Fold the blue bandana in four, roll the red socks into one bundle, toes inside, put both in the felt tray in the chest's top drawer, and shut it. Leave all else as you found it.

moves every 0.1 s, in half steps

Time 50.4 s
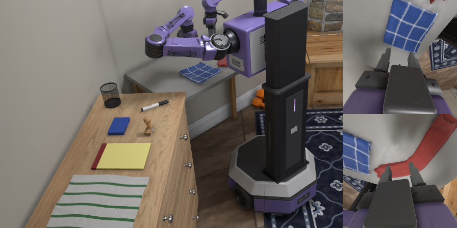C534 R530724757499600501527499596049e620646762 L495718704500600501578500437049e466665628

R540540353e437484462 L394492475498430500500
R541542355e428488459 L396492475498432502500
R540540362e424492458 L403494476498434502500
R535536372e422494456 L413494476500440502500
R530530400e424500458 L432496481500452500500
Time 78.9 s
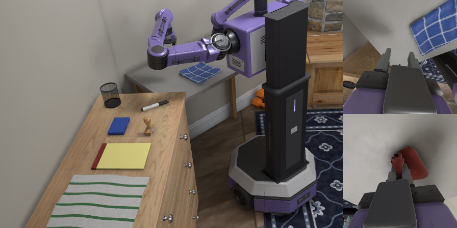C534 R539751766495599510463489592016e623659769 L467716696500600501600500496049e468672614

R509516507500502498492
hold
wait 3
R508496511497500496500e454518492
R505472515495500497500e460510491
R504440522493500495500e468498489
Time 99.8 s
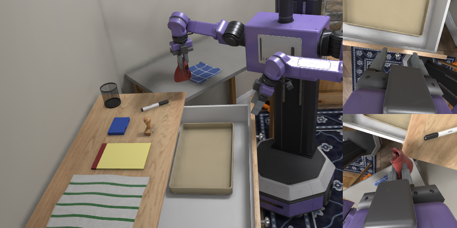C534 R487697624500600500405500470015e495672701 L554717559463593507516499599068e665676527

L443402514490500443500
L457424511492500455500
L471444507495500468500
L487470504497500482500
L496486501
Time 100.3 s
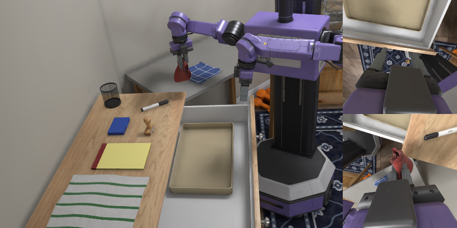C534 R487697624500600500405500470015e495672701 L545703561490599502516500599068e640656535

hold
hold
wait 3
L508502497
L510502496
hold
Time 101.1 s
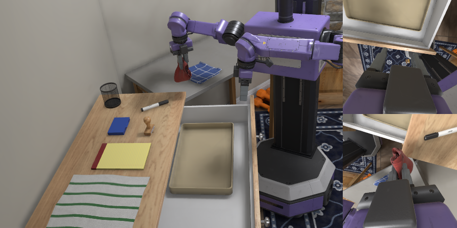C534 R487697624500600500405500470015e495672701 L545703561490599502516500599068e639656535

L508502499
hold
hold
R507498479498502502500 L519502491500498500500e452506516
R506500452496506503500 L535500482500496498500e467506510
R508504415495510505500 L559500466500492498500e490504502
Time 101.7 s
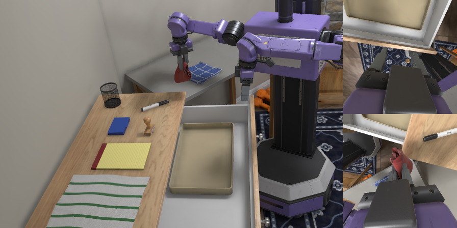C534 R487697622500600500404500470015e495669699 L546703561490599502516500599068e641656534

R511504387493512507500 L578500455499488496500e508498499
R512506364489516510500 L592500446501486496500e524496496
R511506350488516512500 L598500443501486496500e530496495
R512508344488518512500e490456382 L602500440501486496500e534498496
R512508342488518512500 L604500440499486494500e532498499
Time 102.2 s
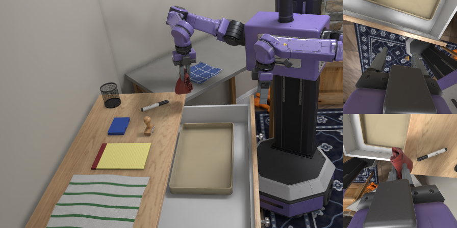C534 R488699596493600496402492482015e494653681 L564702550492600501507499600068e658657531

R514510342488518510500 L604500440501484494500e533498501
R512508342486518511500 L604498440501484494500e531500501
R512508342486518511500 L604498440501484496500
R512508344486520513500 L604500440499486494497
R514508343488520512500 L604500440499486494500
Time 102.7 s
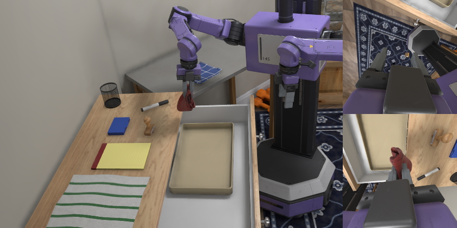C534 R489701564485598490401485496015e498646653 L584702539495600501496499600067e678660532

R514510343488520512500e540526365 L604500440501486494500
R513512346488520512500e546542364 L604498440501484496500
R511520350488520512500 L600500443501484496500
R506544367492518512500 L591500448499486496500
R500570392493514509500 L576500457499490496500e491494497
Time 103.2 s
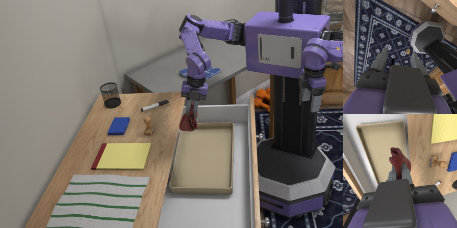C534 R490704534476596487403477511015e512649624 L603701527498600500485499599065e695664537

R492596430499510508500 L554500471499494496500
R486614464503508506500 L532500483
R482624489505506505500
R482626501507504505500e494592475
R487624504507502505500e494594477
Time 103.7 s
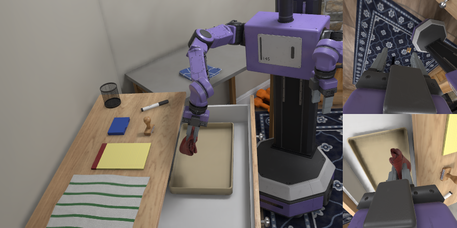C534 R487726524471595491405473515015e517662612 L610701524500600500483500598065e699666539

R493618505507502505500
R505606505507502503500
R521590503505502503500
R533572501503502504500
R542560497501500506500
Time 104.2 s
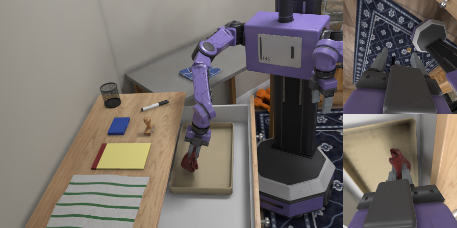C534 R487748524469595495406470515015e520674608 L610701524500600500483500598065e699666539

R544550497
R548548496501500504500
R546546496501500504500
R546546496501500504500
R542542497
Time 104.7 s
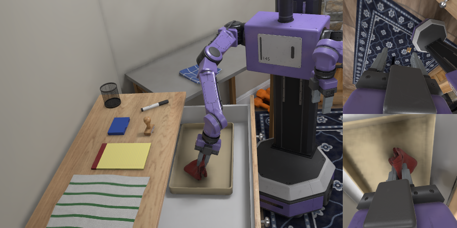C534 R495757523467594496407468515015e525678605 L610701524500600500483500598065e699666539

R538536498499502504500
R530520499
R520502501500500502510
R516484501500500500500e486512511
R514470502500500498518e478506512
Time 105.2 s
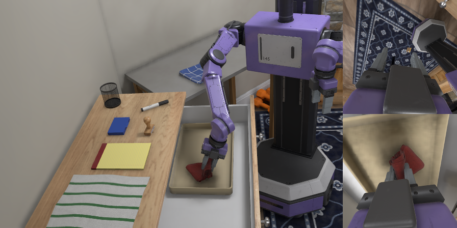C534 R500762522465594496407466515025e528680603 L610701524500600500483500599065e699666539

R512444502497500496500
R508416501495500493506
R506388501492498489500
R504372501490498488500
R507360503490498488500e454444540
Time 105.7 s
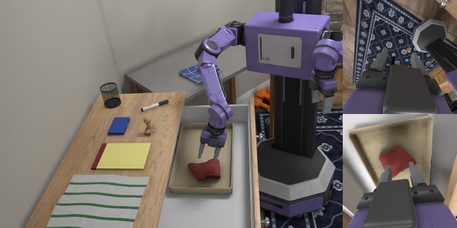C534 R501745522469595492406471516050e522669607 L610701524500600500483500599065e699666539

R511352502490496488500e458448541 L504504501
R516348510492488489500e459448547 L495506509500498500500
R519352519494476491500e456448554 L481508521500496500500
R523384539499454496500e442460566 L457510546498494500500
R523424555504436499503 L434514566498492500500
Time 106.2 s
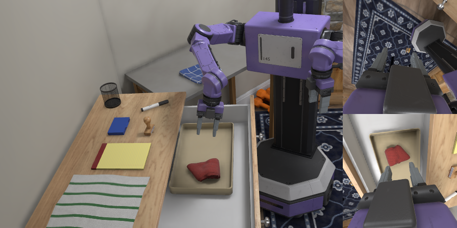C534 R503716524478596483403478506050e516654617 L607702527500600500481500598065e696665538

R519466568508424501500 L419516583498492498500
R518490572511420502503 L413518586498492498500e348440467
R518502574512418502500 L413518588496492501500e341446472
R520504574511416504500 L413518588496492501500e335450481
R519504576511416504500 L414518590496490501500e328452490
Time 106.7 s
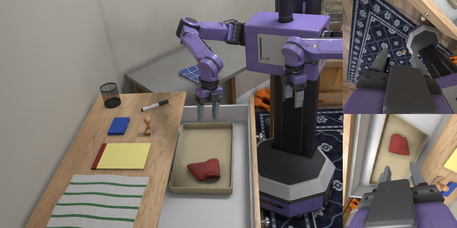C534 R507711538487597479414478453054e504652631 L588705544501600497475503597065e679657533

R519506576511416504503 L414518590498490500500e324454503
R517506576513418504500 L412518590498490500500e322458514
R519508576513418504500 L411518588498492500500e322464526
R519506576513416504500 L411518588498492500500e320470536
R519508578511416504504 L413518588498492502500e322476548
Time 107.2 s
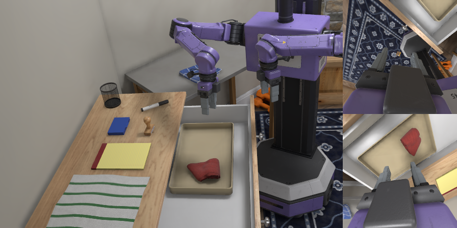C534 R509712552494598481451480415057e496656644 L571708560503600496470505595065e655650534

R519506578511416504500 L412518590496490503500e325482560
R519506578511418504500 L412518590496490501500e329490571
R517506576513418504500 L412520590496490501500e331500581
R517512574513420504503 L413524588498490500500e338510588
R516528568511428504500 L422540578498492502500e352524586
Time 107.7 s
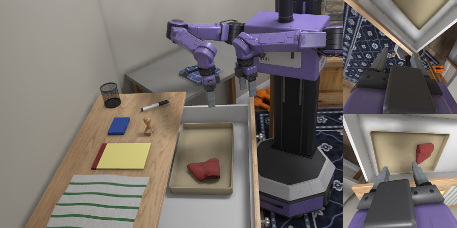C534 R512713568501599487507486401064e491661655 L552711578504600493463508593065e630647544

R514544559509438503500 L434554566498494502500e367538579
R510554537506460501500 L459562543498496502500
R507554517 L479558522
R507538505 L497540505
R506520499 L504522497
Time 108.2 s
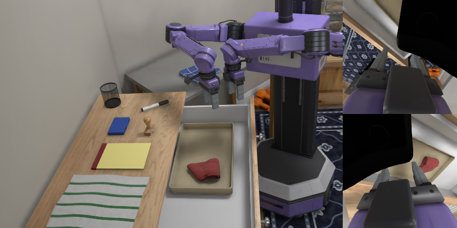C534 R513723578504600492540491409064e489666660 L541722589504600492460509591065e618650550

hold
hold
hold
hold
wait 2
R510498496
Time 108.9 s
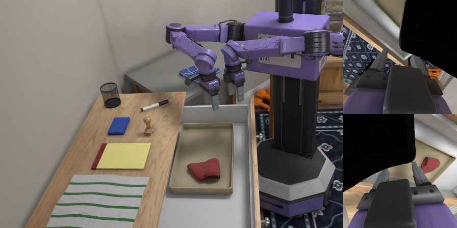C534 R513723578504600492540491409064e489666660 L541723589503600493460508591065e618651550

R512496496
R513496496
hold
R508500497
hold
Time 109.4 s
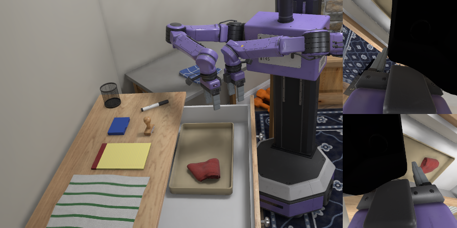C534 R514723577503600492540492409064e489666659 L541723589503600493460508591065e618651550

hold
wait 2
B500500495
B500500488
B500500478
R504498501 B500500469
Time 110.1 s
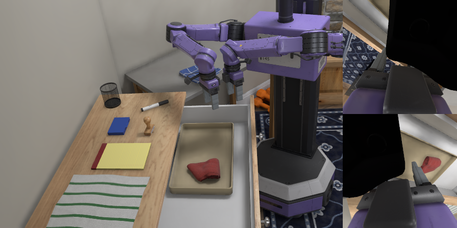C534 R512723580503600492537492407064e490666663 L540723591503600493462508592065e615651550

B500500460
R504498501 L504502501 B500500453
R504500501 B500500446
B500500439
B500500431
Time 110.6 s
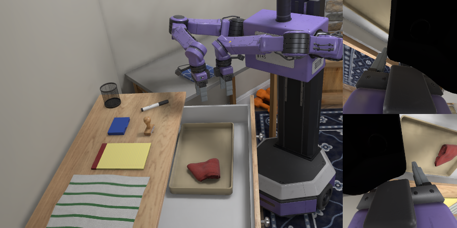C534 R502723599502600492521492403064e494666684 L531723605502600492478508597065e599651552

B499500425
L504502499 B499501420
R504498499 B499501416
B500501414
B500501413
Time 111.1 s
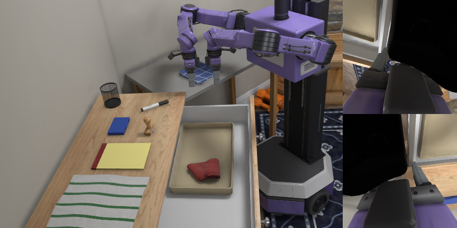C534 R494723635500600491493491401064e509666719 L523723632500600492506508599065e573651563

R504500497 B501501412
L504502497 B501501411
B501501411
B500501411
B500501414
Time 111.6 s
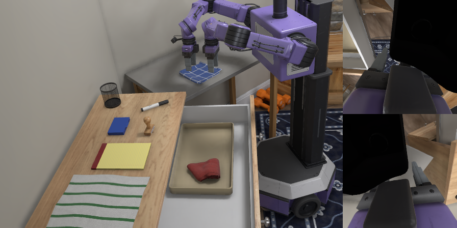C534 R495723674497600492463491407064e536666750 L522723663497600492536508593065e549651582

B500501417
B500501422
B501501426
B501501432
B500501438
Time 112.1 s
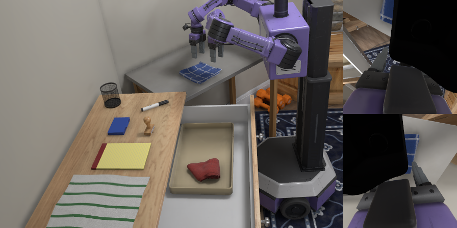C534 R507723705495600494439492421064e567666769 L530723687495600494560508580065e534651604

R501500508 B500500445
B500500453
L507506527 B500500458
B499500466
B498500476
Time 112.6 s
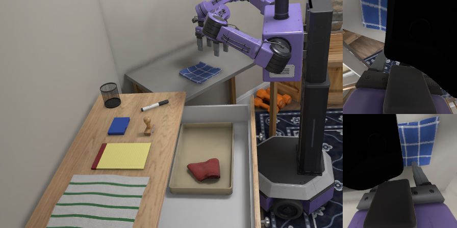C534 R517722722494600494428492431064e592669779 L537723701494600495572508569065e531652627

B499500486
R501506508 L500504510
hold
hold
hold
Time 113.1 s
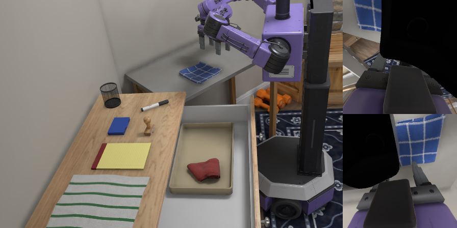C534 R519723726494600494426491434064e597670780 L539723704494600494574508567065e531653631

hold
hold
R502504502
hold
hold
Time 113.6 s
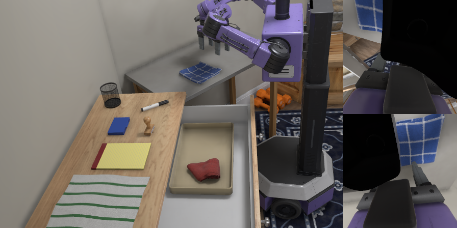C534 R519723725494600494426492433064e596670780 L538723704494600495574508567065e531653630

hold
hold
hold
R493518505 L491518508
R477536510500498500500 L478534512
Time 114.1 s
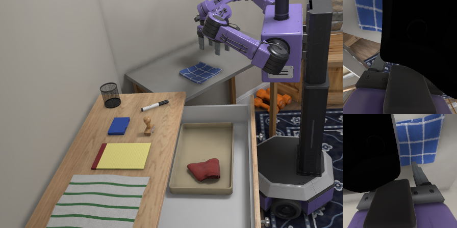C534 R519723725494600494426492433064e597670780 L538723704494600495574508567065e531653631

R458562515500496500500 L456558517498498500500
R444576519 L445572521498496500500e463554476
R452576518498496502500 L450570518
R467564512 L468560514
R485540507 L485538507
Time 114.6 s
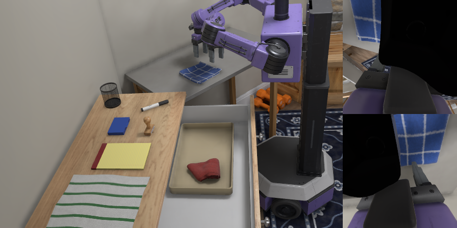C534 R509736728494600494427491432064e590674778 L529736706494600494573509568065e530662634

hold
hold
R505502507500500500500
R505502505
hold
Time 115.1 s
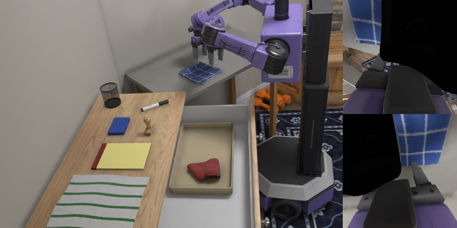C534 R509738728494600494428491431064e590675778 L529738707494600494573509568065e530663634

hold
hold
hold
L502500510
L502500512
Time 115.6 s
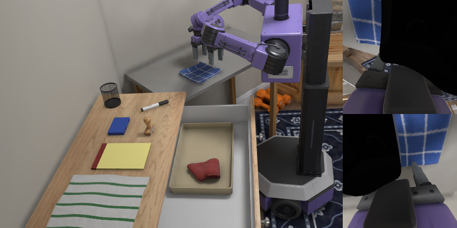C534 R509738728494600494428491431064e590675778 L529738707494600494573509568065e530663634

hold
hold
hold
R501526506500498500503 L497522507500498500503
R499548506500498500505e445520473 L495544507500496500500
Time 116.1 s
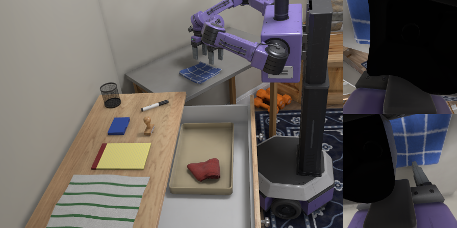C534 R508738728494600494428491431067e589675778 L529738708494600494572509568066e530663635

R499570508500496500500e445526473 L493566509500494500500e471540472
R499576506e444528471 L493574509e471544472
R499570506e446522470 L495570507e473540472
R501558504e446518470 L496556503e472534468
R495538497 L493538495e471516460
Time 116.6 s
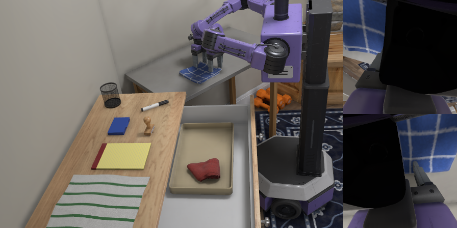C534 R508750728494600494429492430069e587681777 L527750708494600494571509570068e530671637

R490522489500498502477 L488520490500500502478e468506453
R483514483 L481512483e465500447
R478516477498500500460 L474512478498500500464
R469514473498500500490 L467512473
R466514469500500500490 L464512469500500500490
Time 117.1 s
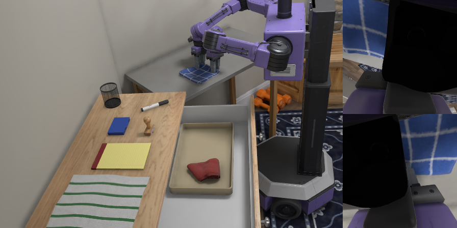C534 R507753727494600494429492430033e581681774 L526753707494600494571509570024e526672633

R466514469500500502490 L467510473500500500490
R471512474500500502490 L472510478502500498493
R477512482498500502490 L479510485502500498492
R487512492498500502490 L489510494500500500494
R494512501496500503490 L498510500498500500494
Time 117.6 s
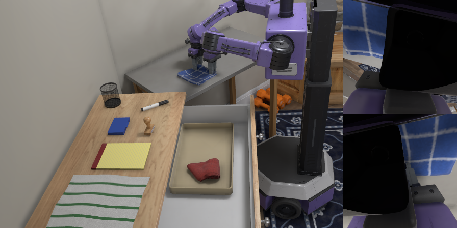C534 R503753723495600495430494429031e575681770 L522753703494600495570508571011e523672628

R499510506497500505490 L501510504498500500494
R504510510498500502490
R504510510498500502490
R506510509500500500493
R506512511500502500493 L503510506
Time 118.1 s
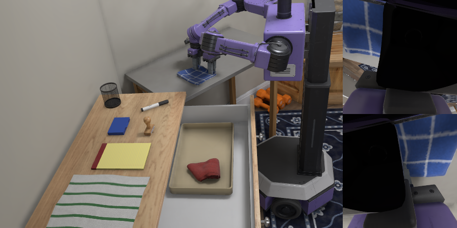C534 R502753722494600494430492429012e577681771 L522753703494600495570508571011e524671629

R506512511500502500494
R506512511500500500494 L503510506
R506512511500500500494
hold
hold
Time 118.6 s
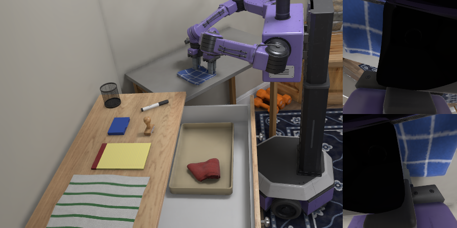C534 R502753722494600494430491430012e579681773 L522753703494600495570508571011e525671631

hold
L499498504500502500500
L494484503
L488474500502506498500
L486468498503508495500
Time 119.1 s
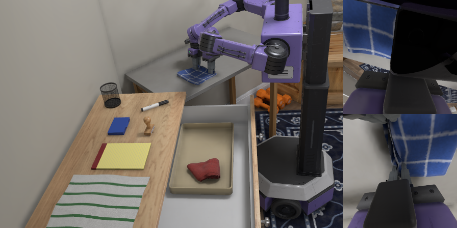C534 R502753722493600494429491430012e581681773 L521751702494600495571508570005e526670631

L478478491503512495500e466500433
L473492486503512495500e464512431
L477510486503512495490
L484522489
L491532493502504498500
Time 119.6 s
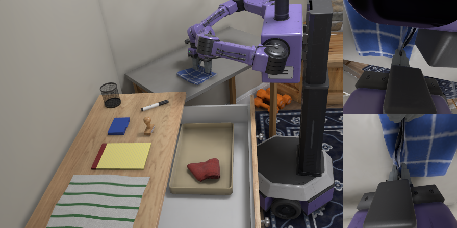C534 R502753722493600494429491430012e581681774 L517749699497600498577503564004e522670625

L496532499502502498500
L498526502
R505512507 L501520504
hold
hold
L508498509
